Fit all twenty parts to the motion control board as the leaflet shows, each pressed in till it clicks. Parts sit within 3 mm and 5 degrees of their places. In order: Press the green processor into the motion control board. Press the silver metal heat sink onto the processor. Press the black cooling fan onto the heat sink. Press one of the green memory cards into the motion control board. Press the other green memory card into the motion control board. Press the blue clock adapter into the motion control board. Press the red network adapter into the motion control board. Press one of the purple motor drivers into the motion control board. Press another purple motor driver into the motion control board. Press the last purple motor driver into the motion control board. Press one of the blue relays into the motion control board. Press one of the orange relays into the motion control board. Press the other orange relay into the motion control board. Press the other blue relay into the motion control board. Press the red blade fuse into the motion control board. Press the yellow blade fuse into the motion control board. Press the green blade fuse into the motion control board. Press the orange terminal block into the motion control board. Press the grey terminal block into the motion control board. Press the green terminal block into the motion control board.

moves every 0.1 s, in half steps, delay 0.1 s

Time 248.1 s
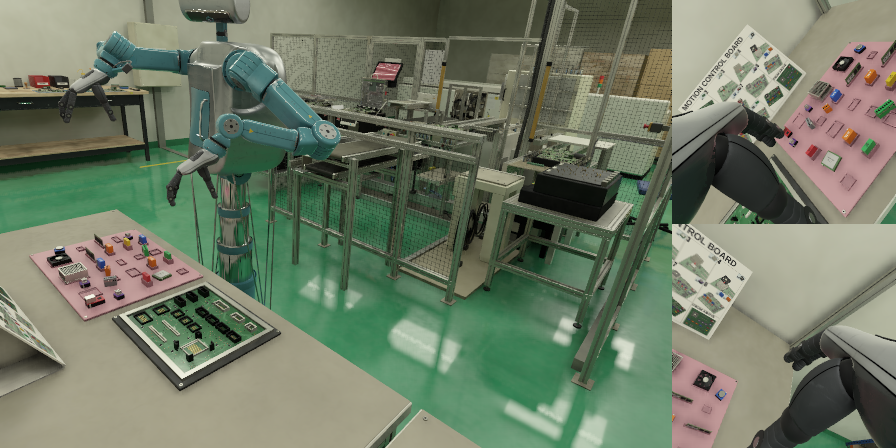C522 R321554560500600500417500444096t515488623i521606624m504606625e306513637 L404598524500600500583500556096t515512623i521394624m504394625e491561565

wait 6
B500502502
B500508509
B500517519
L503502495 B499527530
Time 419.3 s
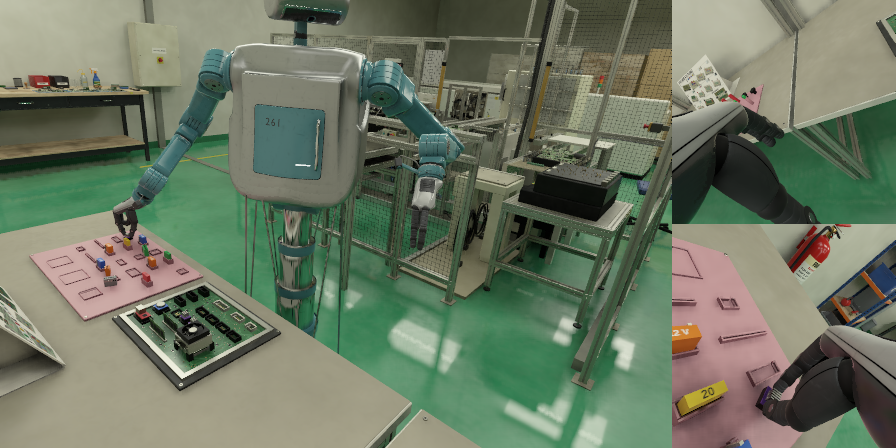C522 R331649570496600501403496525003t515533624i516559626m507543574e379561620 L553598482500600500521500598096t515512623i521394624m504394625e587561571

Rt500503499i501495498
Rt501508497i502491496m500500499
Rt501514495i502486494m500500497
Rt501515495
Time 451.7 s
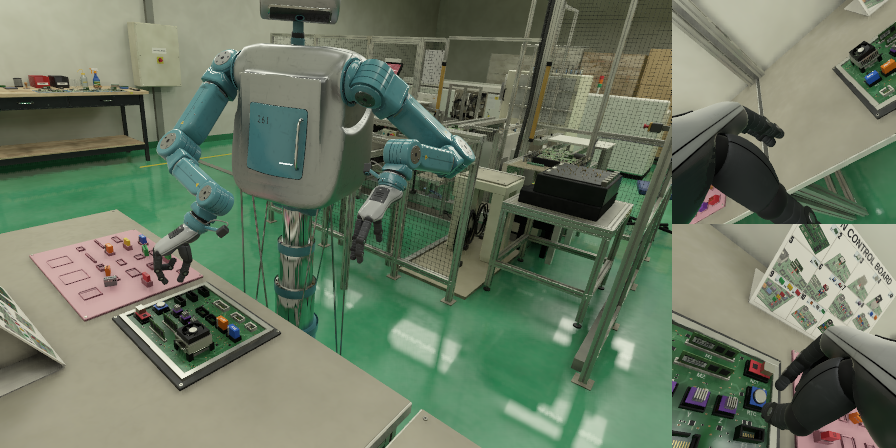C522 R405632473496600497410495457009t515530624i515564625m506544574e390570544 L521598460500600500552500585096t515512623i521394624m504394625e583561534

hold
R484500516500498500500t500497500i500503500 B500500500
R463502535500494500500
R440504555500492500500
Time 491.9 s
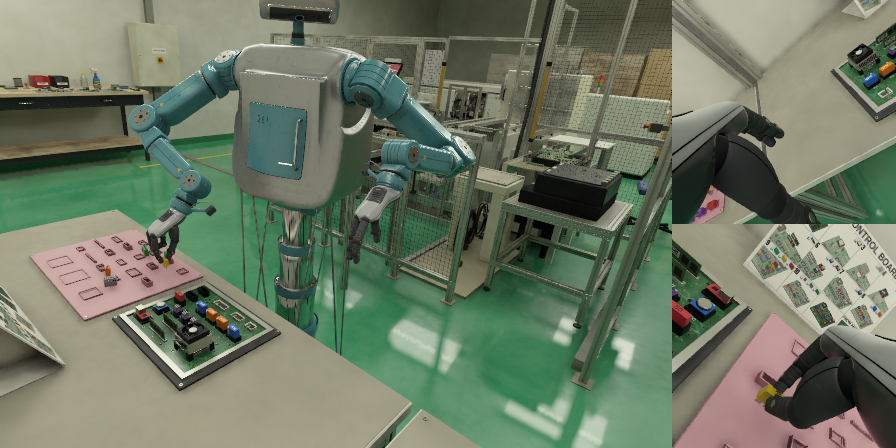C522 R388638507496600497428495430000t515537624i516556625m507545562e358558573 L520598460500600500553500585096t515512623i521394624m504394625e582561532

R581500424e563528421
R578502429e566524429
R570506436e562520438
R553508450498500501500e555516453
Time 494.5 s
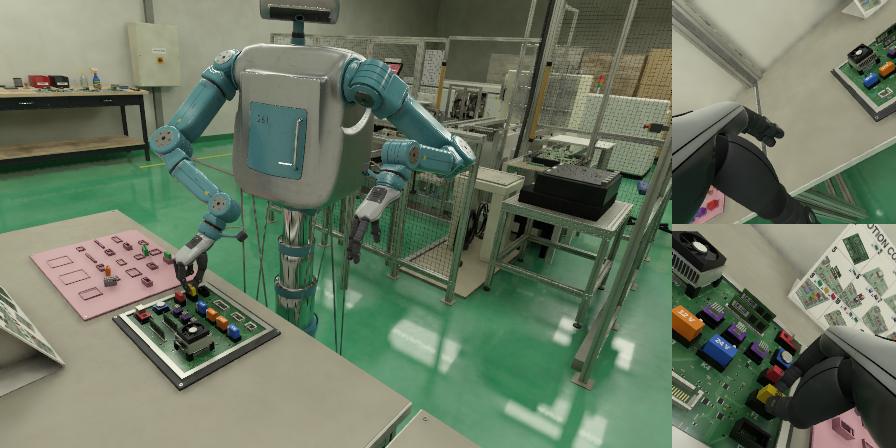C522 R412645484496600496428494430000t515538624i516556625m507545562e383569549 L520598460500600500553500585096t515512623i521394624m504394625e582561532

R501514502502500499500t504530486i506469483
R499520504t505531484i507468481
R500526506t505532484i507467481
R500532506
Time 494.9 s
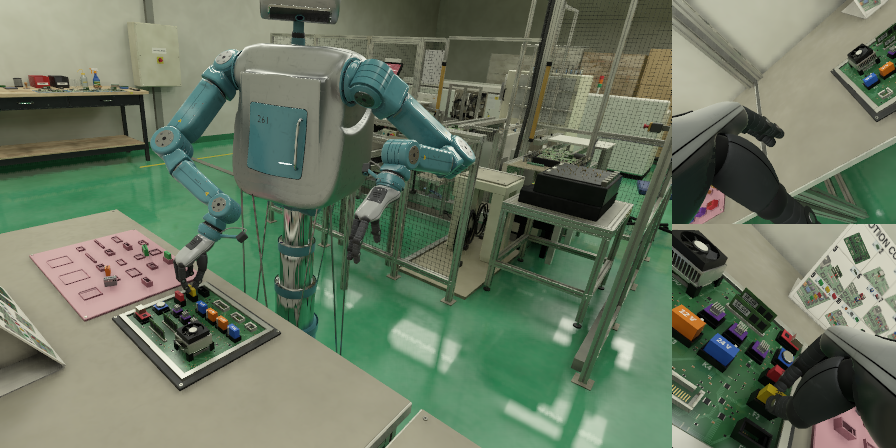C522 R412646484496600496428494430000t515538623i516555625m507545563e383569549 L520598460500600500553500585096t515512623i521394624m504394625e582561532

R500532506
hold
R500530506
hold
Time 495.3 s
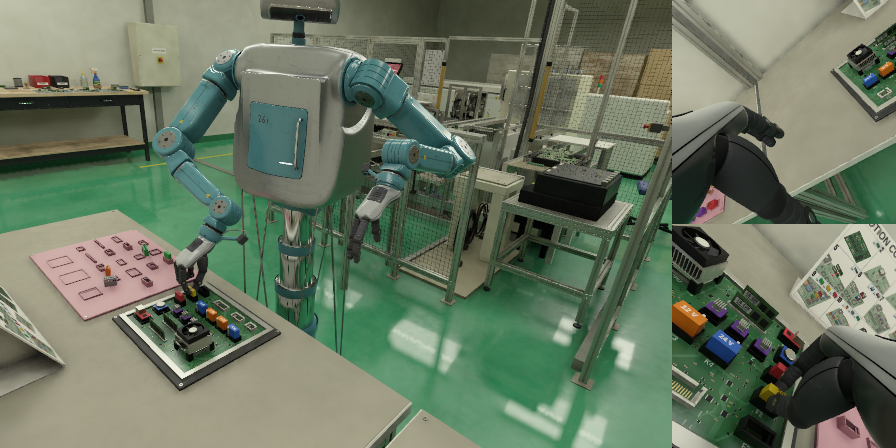C522 R412647484496600495428493431000t515539623i516555625m507545563e384570550 L520598460500600500553500585096t515512623i521394624m504394625e582560532

hold
R498516507t504525489i505475488
R497504505t501509497i501491497e495496497
R499504504t500499500i500500499e497494497
R497502505t500499500i500501500
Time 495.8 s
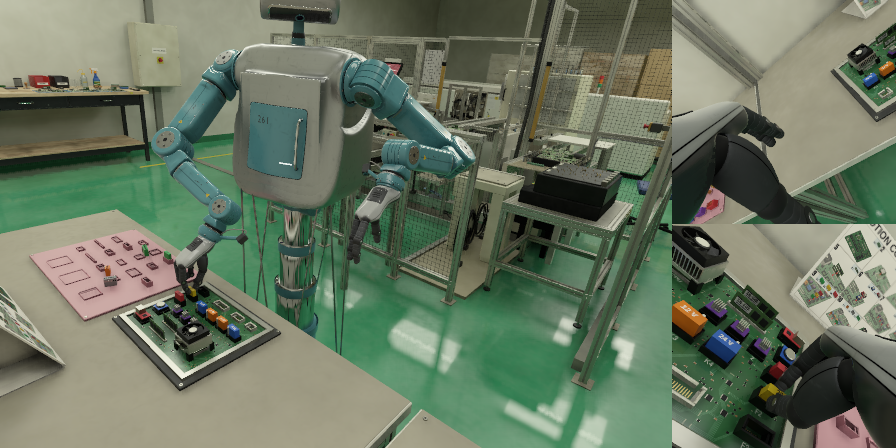C522 R412647485496600496428494430000t515539623i516556625m507545563e383570550 L520598460500600500553500585096t515512623i521394624m504394625e582561532

R493486513t500498500i500501500
R486468521t499500500i500499500
R470462543500502500500t500497500i500502499
R454470567t500494500i499505499m500500502e436480550
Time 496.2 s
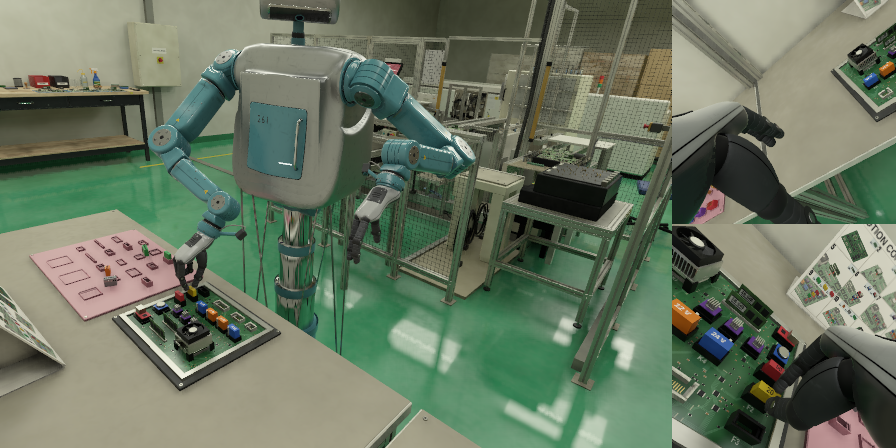C522 R411644487496600496428495430000t515537624i516559626m507545563e380568551 L520598459500600500553500585096t515512623i521394624m504394625e582561532

R442484583500502500500i499506500m500497505e432478563
R439494586t500495501m500500505e437480572
R440500588502502499500m500500503e445478578
R440500588m500500502e449474579
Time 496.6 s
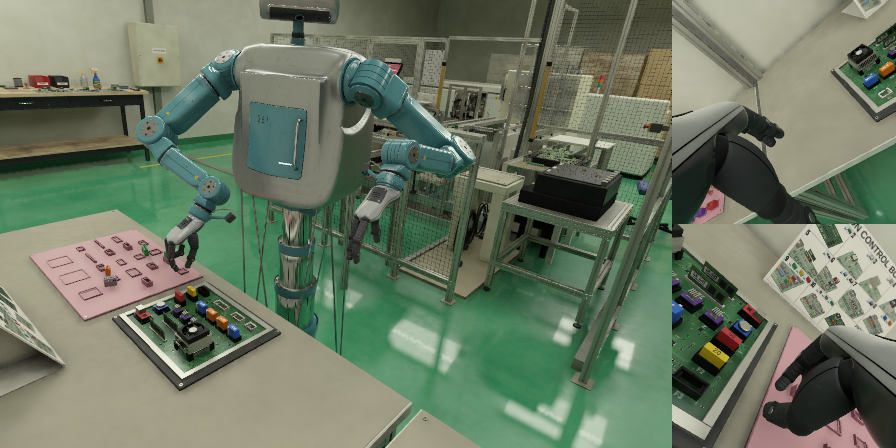C522 R401639501496600496428494431007t515531624i515563625m507543567e366564564 L520598460500600500553500585096t515512623i521394624m504394625e582561532

R440502588500502500500m499500502e454470581
R442502588499504498500e460468580
R446504580m500500502
R455508569m500500502
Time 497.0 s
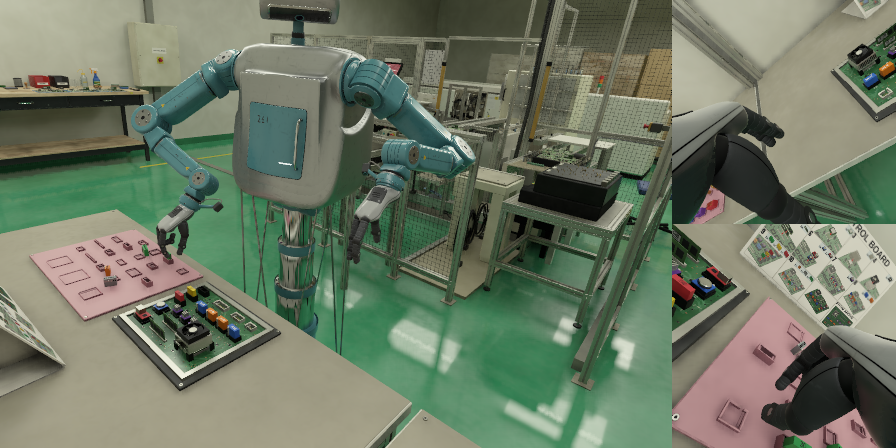C522 R388639520496600496427495432010t514529625i515564625m506544569e356558581 L520598460500600500553500585096t515512623i521394624m504394625e582561532

R466512551m500500502
R477512533m500500502
R488508516m500500502
Rm500500502
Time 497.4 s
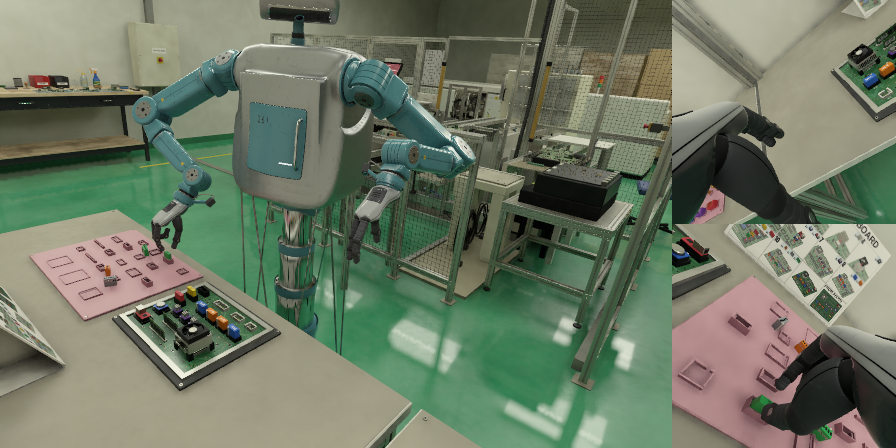C522 R379641533497600496426495433010t514529625i515564625m506543572e353554592 L520598460500600500553500585096t515512623i521394624m504394625e582561532

Rm500500502
hold
R499502498
R497512499501498502500
R495524497
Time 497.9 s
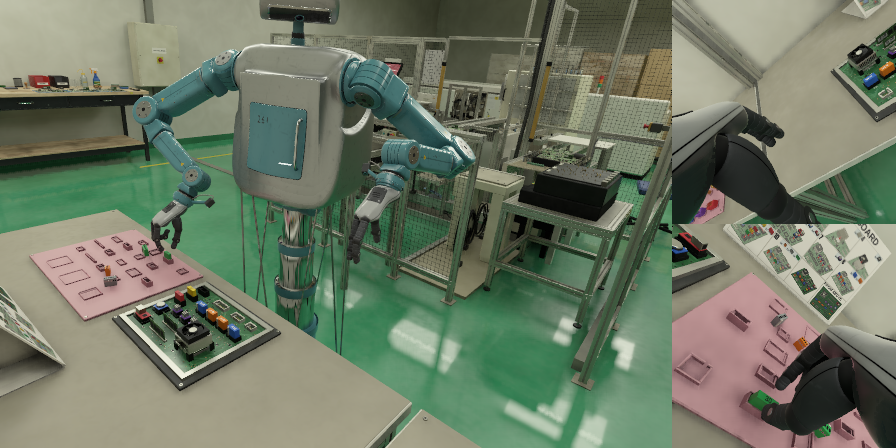C522 R378642534497600496426495433010t514529625i515564625m506543574e353554593 L520598460500600500553500585096t515512623i521394624m504394625e582561532

R496524499503498501500
R500518500500498500500
hold
R500504500
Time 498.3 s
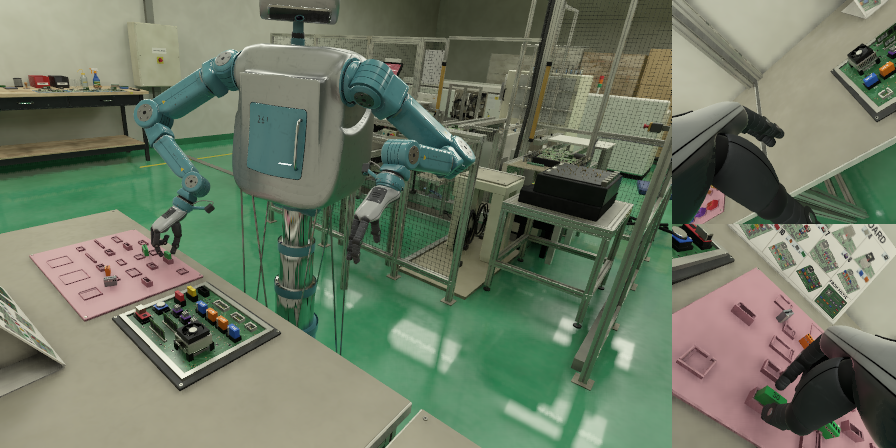C522 R378647534496600497427495432010t514529625i515564625m506543574e354556592 L520598459500600500553500585096t515512623i521394624m504394625e582561532

hold
Rt501506500i501496500
hold
Rt500506500i500496500
Rt500505500i500496500
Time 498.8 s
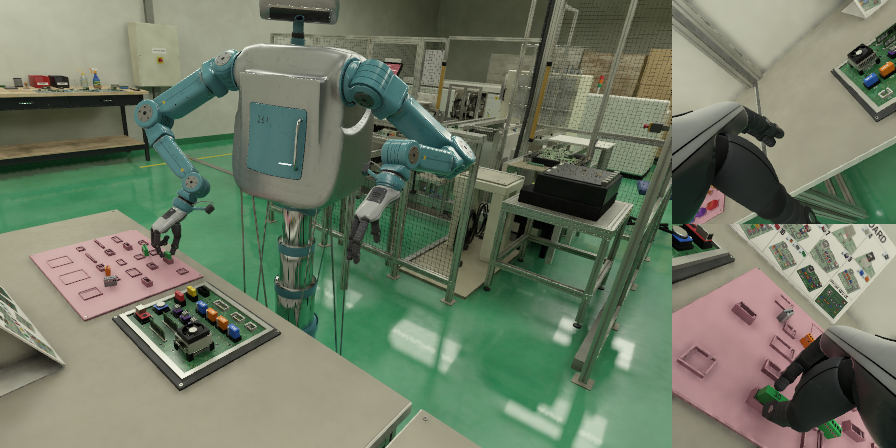C522 R378647534496600497427495432006t515532625i516563625m506543574e355556591 L520598459500600500553500585096t515512623i521394624m504394625e582561532

Rt500505500i500496500
Rt500505500i500495500
Rt500503499i500498499
Rt501507497i501493497m500500498
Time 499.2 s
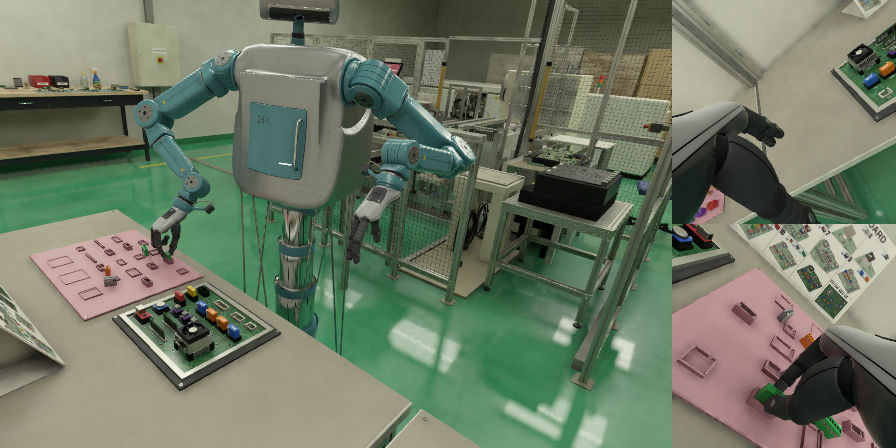C522 R378647534496600497427495432000t515537625i516559626m506543574e355556592 L520598459500600500553500585096t515512623i521394624m504394625e582561532

Rt501512495i502489495m500500497
Rt501513495i502488496m500500497
Rm500500497
Rm500500497
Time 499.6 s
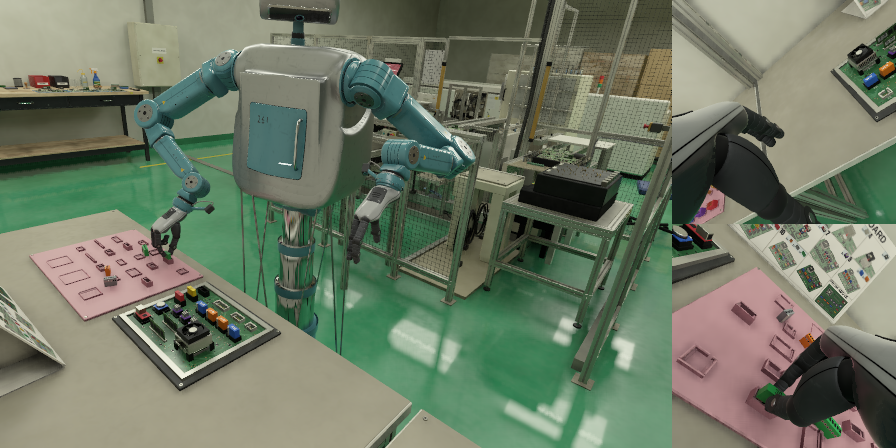C522 R378647534496600497427495432000t515538624i516557625m506543572e355556592 L520598460500600500553500585096t515512623i521394624m504394625e582561532

Rm500500497
Rm500500497
hold
R500496500m500500497
R500490500e494490495
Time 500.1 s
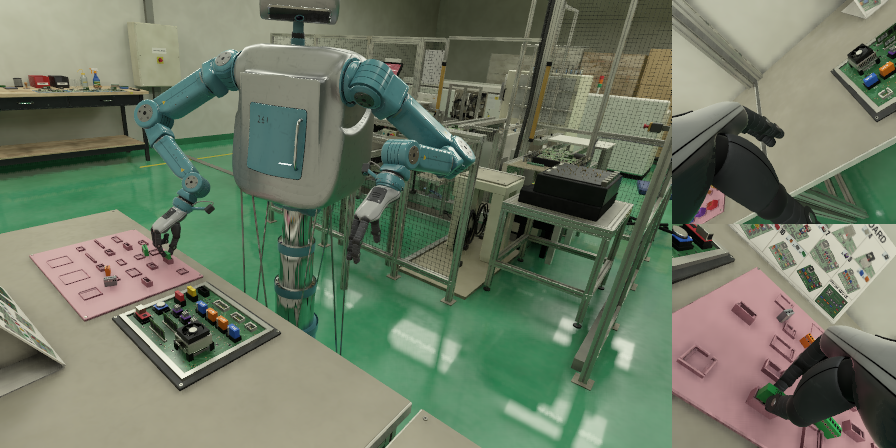C522 R378647534496600497427495432000t515538624i516557625m507544567e355556591 L520598460500600500553500585096t515512623i521394624m504394625e582561532

R500484500m500500497
R500480500
R506478494
R517478482t502512496m500501498
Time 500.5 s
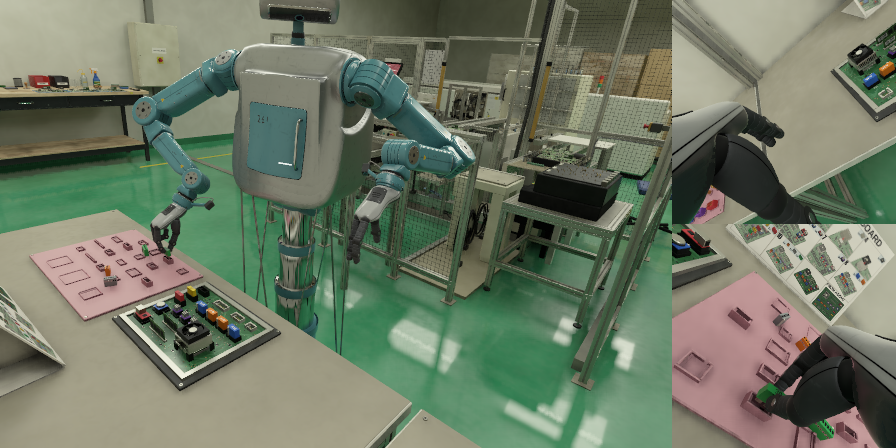C522 R378643534496600497427495432000t515538624i516557625m507544564e354554591 L520598459500600500553500585096t515512623i521394624m504394625e582561532

R534482462
R553488443
R564492431e529534426
R567496426500498500500e535534420
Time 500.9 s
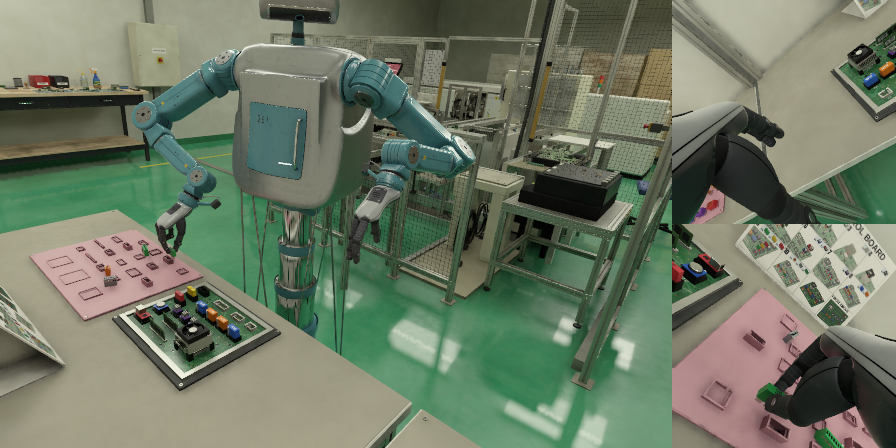C522 R387640525496600497427495432000t515538624i516557625m507545563e356557585 L520598460500600500553500585096t515512623i521394624m504394625e582561532

R566498425e542534422
R569500426e550534426
R569500428e555528428
R569502428500498500500e559524429
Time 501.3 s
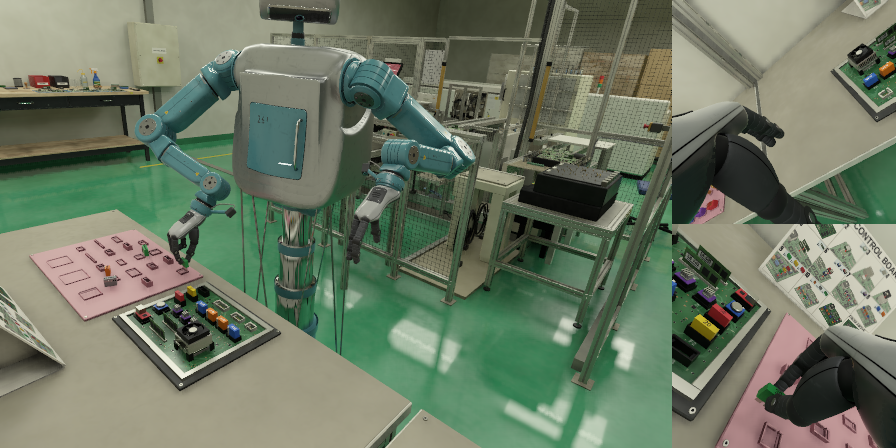C522 R399639510496600497428495431000t515538624i516557625m507545563e364564569 L520598459500600500553500585096t515512623i521394624m504394625e582561532

R566502431e559520435
R558504438
R545506450500500500500
R532510467
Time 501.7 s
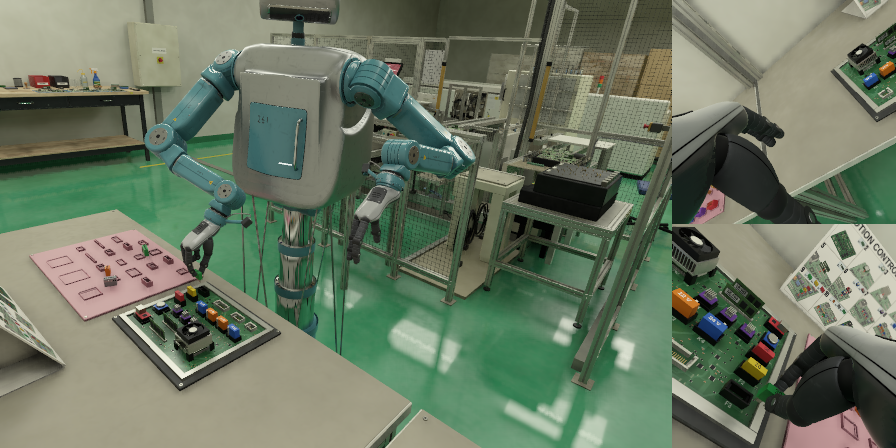C522 R414640494496600497428495431000t515538624i516557625m507545563e377569555 L520598459500600500553500585096t515512623i521394624m504394625e582561532

R519510479
hold
hold
hold
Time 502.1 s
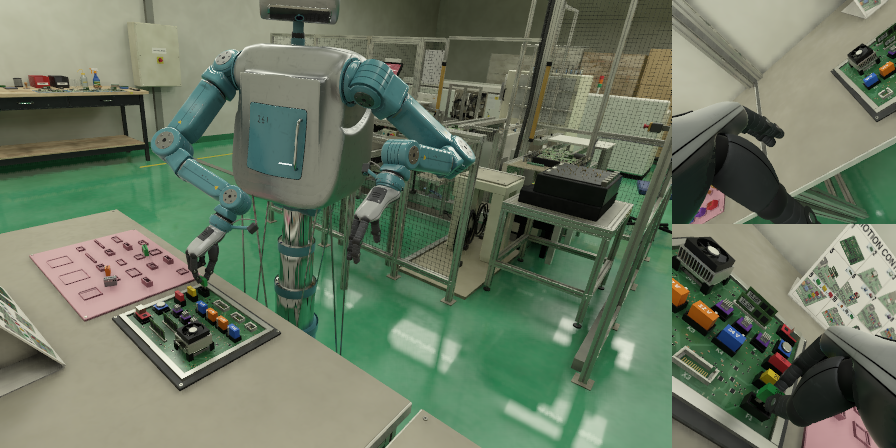C522 R418642491496600497428495430000t515538624i516557625m507545563e383570551 L520598459500600500553500585096t515512623i521394624m504394625e582561532

hold
R501502502500496500500
R501504504498492501500
R499506503
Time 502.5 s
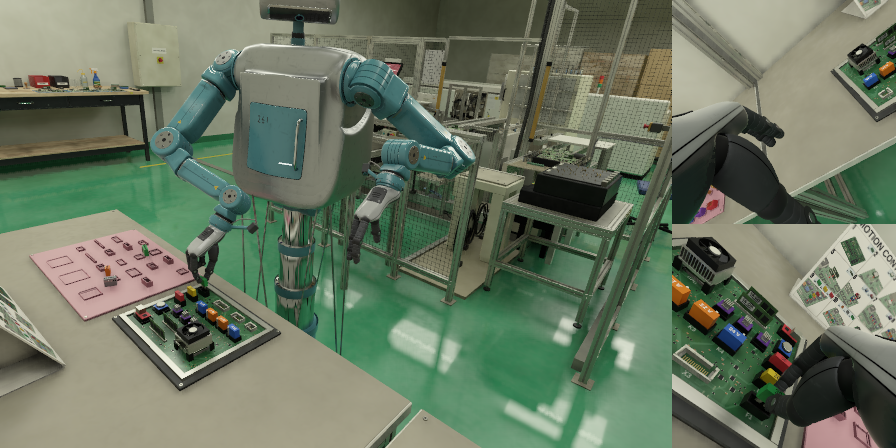C522 R418642491496600497429495430000t515538624i516557625m507545563e382570551 L520598459500600500553500585096t515512623i521394624m504394625e582561532

R500508500
R500510500
R500510500
R500510500
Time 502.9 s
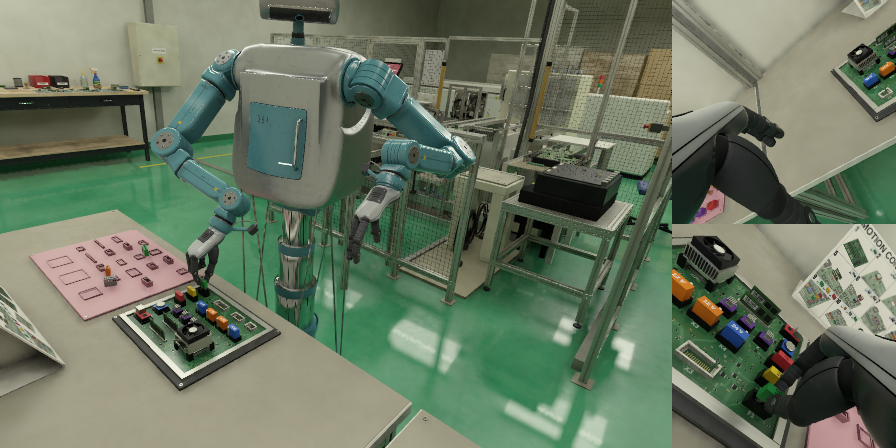C522 R418643491496600496431494428000t515538624i516557625m507545563e382571552 L520598460500600500553500585096t515512623i521394624m504394625e582561532

R500510500
R501510502
R501512502
hold
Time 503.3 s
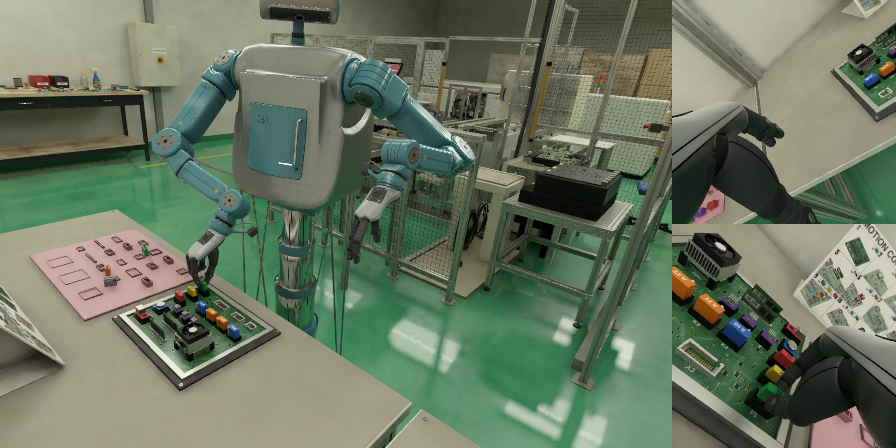C522 R418645491496600496431494428000t516538624i516557625m507545563e383571552 L520598460500600500553500585096t515512623i521394624m504394625e582561532

hold
hold
R501510502t502520491i504480491m500500501
R499512504t504531484i506470484
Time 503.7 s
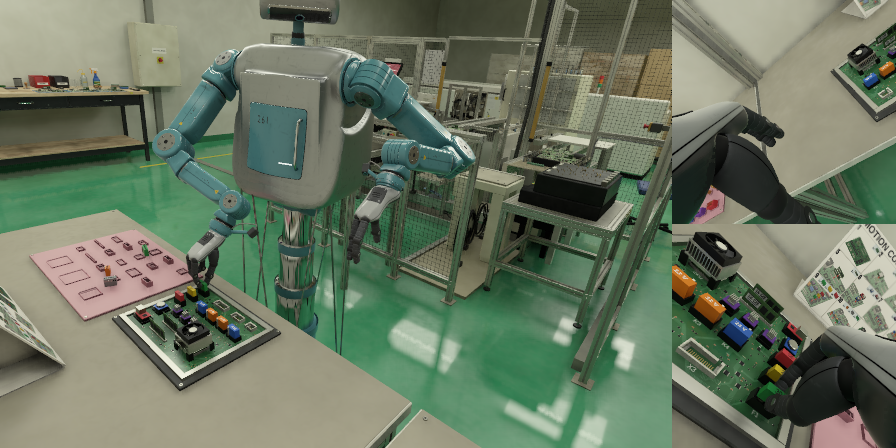C522 R418645491496600496431494428000t516539624i516557625m507545563e383571552 L520598460500600500553500585096t515512623i521394624m504394625e582561532

R500518506t504532483i507469482e504500499
R500526506i507469482
R500532506m500500499
R500532506
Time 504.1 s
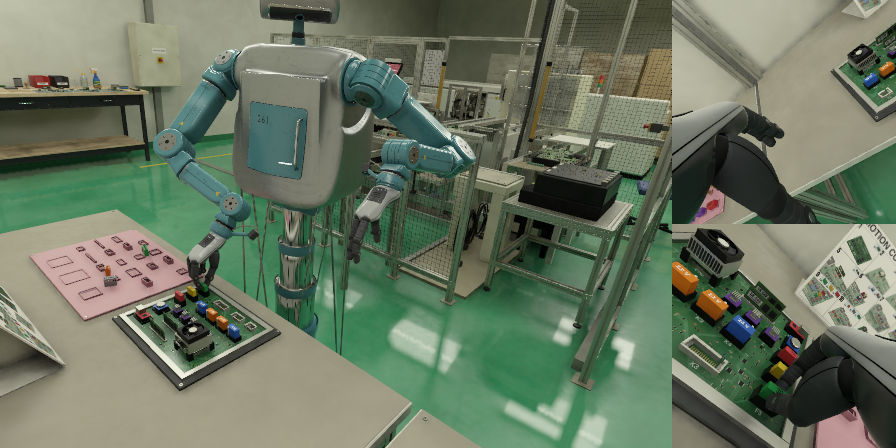C522 R418647491495600495431493428000t516540623i516557625m507545563e384571552 L520598460500600500553500585096t515512623i521394624m504394625e582560532

R499530504
R497528505
hold
hold
R497514505t502516493i503483493 L517500486
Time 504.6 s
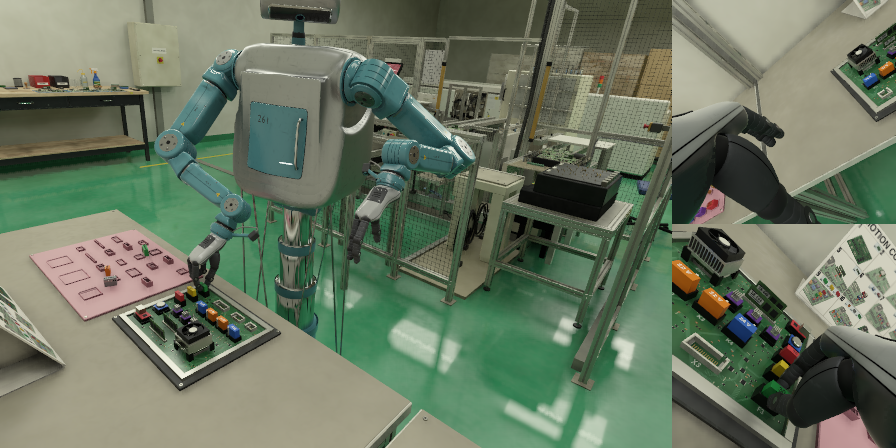C522 R418648491495600495431493428000t515541623i516558625m507545563e384572552 L520598460500600500553500585096t515512623i521394624m504394625e582560532

R497504505t500500501i500499500 L537500472
R497504503t500499500i500501500 L561500460
R497500503t500499500i500501500 L575500453
R491484505t500499499i500501499 L578500454
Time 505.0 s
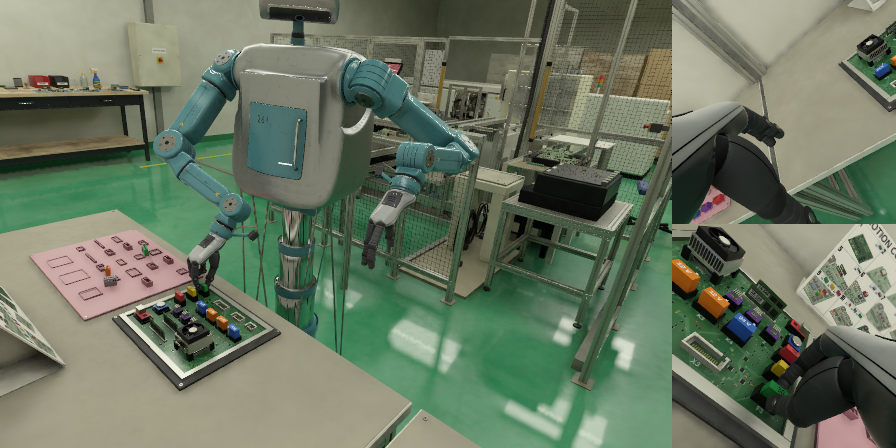C522 R418648491496600496431494428000t515539624i516560625m507545563e384572552 L530598453500600500553500585096t515512623i521394624m504394625e584557532

R481466506502502499500t500501499i500499499 L568500457
R453462511500508500500t500494500i500504500m500500501e457476511 L552500467
R426470517500514500500t500491501i500506501m500499505e446472523 L536500476
R410482522500516500500i499504501m500499504e444476535 L517500488
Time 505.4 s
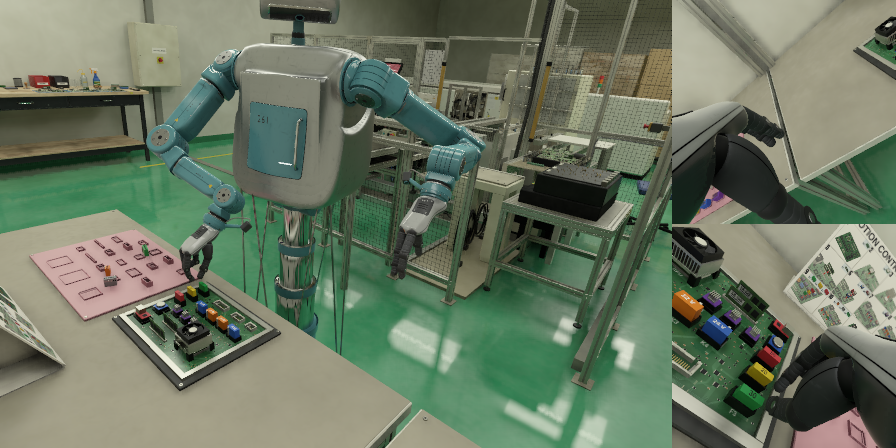C522 R411641493496600496428494431003t515536623i516562625m507545563e378569554 L543598445499600500553500585096t515512623i521394624m504394625e587553530

R405494524500518500500i499502500m500499507e447478540 L506500498
R403498524500518500500t500497501m499500505e454478542
R403500524500518500500e459476542
R403500524500518500500m500500502e461476542
